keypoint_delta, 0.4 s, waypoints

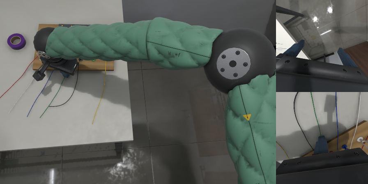R -206 785 351, 0 100 0, -94 0 35, 0. L -298 567 -153, 0 100 0, -55 0 -84, 110. Camera 1619, 7 94 34, 100 -8 0

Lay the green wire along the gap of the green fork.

R512425511500500502500500501 L500500500500500500500500500
